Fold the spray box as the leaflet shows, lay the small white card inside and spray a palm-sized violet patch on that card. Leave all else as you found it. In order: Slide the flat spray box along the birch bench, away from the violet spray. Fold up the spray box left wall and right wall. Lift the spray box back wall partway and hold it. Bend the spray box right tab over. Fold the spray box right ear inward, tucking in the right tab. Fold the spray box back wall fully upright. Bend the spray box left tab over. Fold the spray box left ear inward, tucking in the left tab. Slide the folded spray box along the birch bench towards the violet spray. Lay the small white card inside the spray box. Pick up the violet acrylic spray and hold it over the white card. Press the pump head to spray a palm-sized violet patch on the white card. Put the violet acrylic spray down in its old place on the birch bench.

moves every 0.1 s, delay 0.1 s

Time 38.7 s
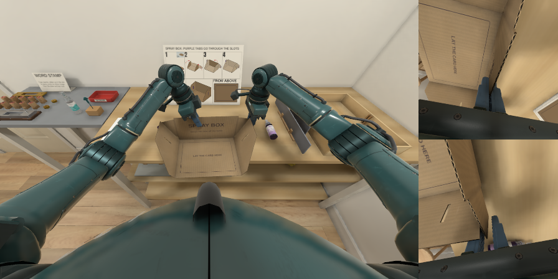C549 R543601364500600499495501600014e586560304 L491595359534594502497499600002e430574303 E500549

hold
hold
R500500500500500499485
R500499500
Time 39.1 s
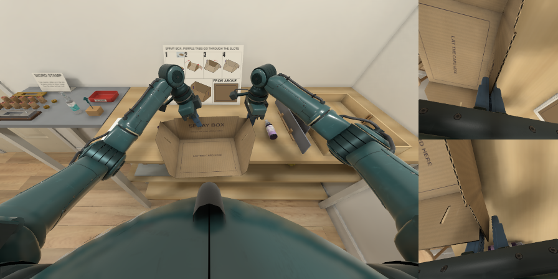C549 R543601364500600499495501600014e586560304 L491595359534594502497498600002e430574303 E500549

hold
R500500500
hold
hold
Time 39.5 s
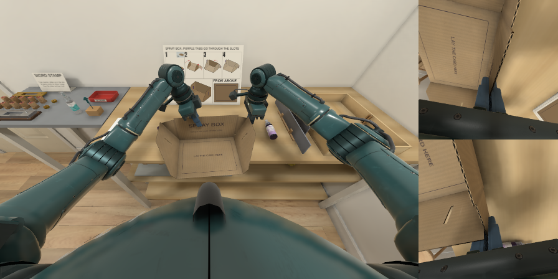C549 R543601364501600500494500600003e586560304 L491595359534594502496499600002e430574303 E500549

R500499501
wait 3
R500500500500501501540
R500500500500501501540
R500500500499500500540
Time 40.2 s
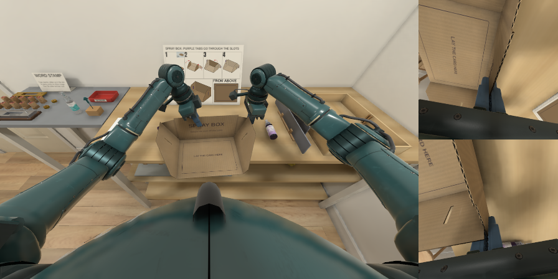C549 R543601364500600500495500600011e587560304 L491595359534594502497499600002e430574303 E500549

R500500500499500500540
R500500500500500500540
R500500500
hold
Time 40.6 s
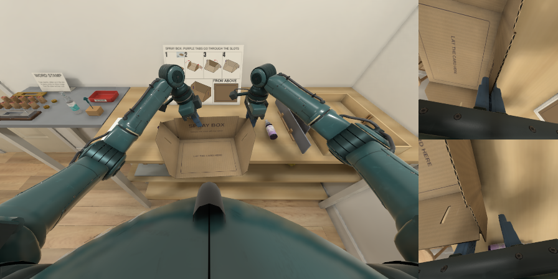C549 R543601364500600500495500600047e586560304 L491595359534594502497499600002e430574303 E500549

hold
hold
hold
R499499499500502500500
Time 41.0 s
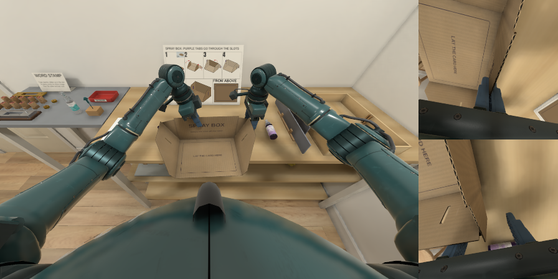C549 R543601364500600500495500600065e586560304 L491595359534594502497499600002e430574303 E500549

R499497497500505500500
R498495494500508500500
R496494492500511500500e504498499
R491495491500512500500
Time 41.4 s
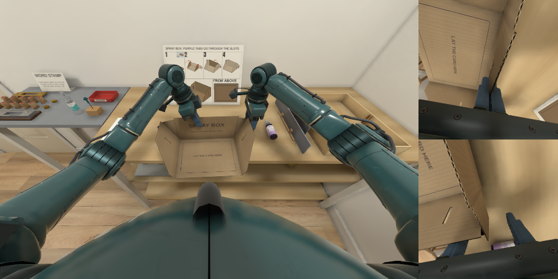C549 R542599362500600500503500600065e587560304 L491595359534594502497499600002e430574303 E500549

R487497492500512500500
R485499492500510500500e496499502
R487499494500507500500e498495503
R491499497500504500500e499495502
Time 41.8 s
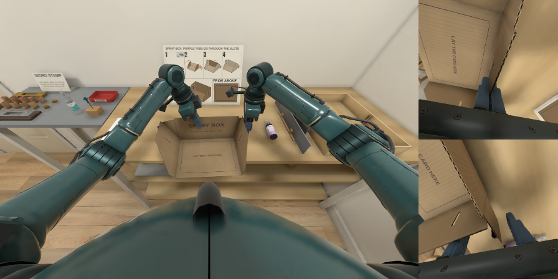C549 R537598359500600500519500598065e586560304 L491595359534594502497499600002e430574303 E500549

hold
hold
hold
R500501495
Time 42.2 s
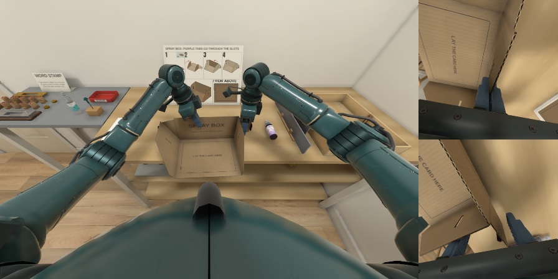C549 R535598358500600500521500598065e586559305 L491595359534594502497499600002e430574303 E500549

R500501490
R500500484e511499496
R499500480e515495495
R499500479500499500500 L500500501
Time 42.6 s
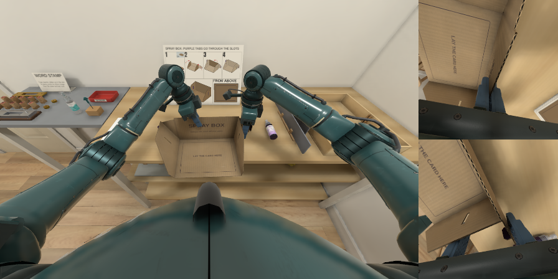C549 R535598352500600500521500598065e590559303 L491595359534594502498499600002e430574303 E500549

R498500480500497500500
R497500484499495500500
R497500488499492500500
R496500492499491500500
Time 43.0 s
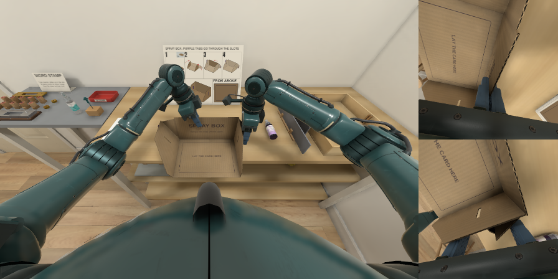C549 R534598346500600501515499599065e593559301 L491595359534594501499499600002e430574303 E500549

R496500495500492500500
R496500498500493500500
R497500500500493500500
R497500500499493500500
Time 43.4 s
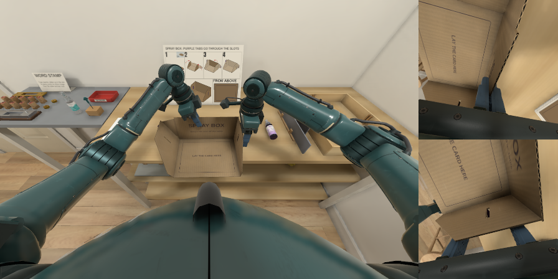C549 R533598345500600501504499600065e592559301 L491595359534594502498499600002e430574303 E500549

R496500500500494500500
R496500500500495500500
R496500499500496501500 L501500500
R497500499
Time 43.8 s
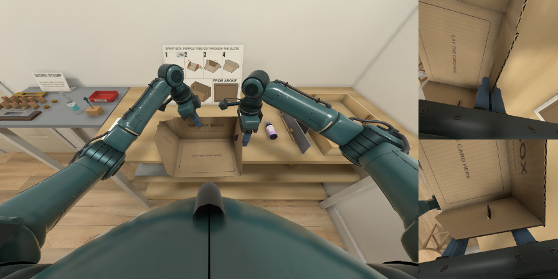C549 R532598345500600500497500600065e592559302 L490595359534594502498499600002e430574303 E500549

R498500499
R502500500500500500500
R506500500500501500500
R509500500
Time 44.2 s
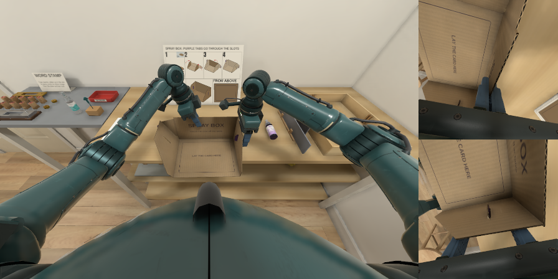C549 R533598344500600500498500600065e593559301 L491595359534594502498499600002e430574303 E500549

R508500501500501500500
hold
hold
R501500500
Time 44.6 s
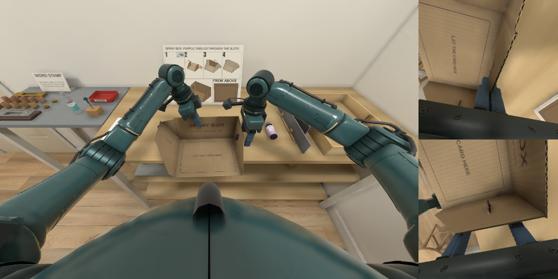C549 R535598345500600500499500600065e594559300 L491595359534594502498498600002e430574303 E500549

hold
R500499500500501500475
R499494499500501501500e502494501
R498488499500503503500e505489501
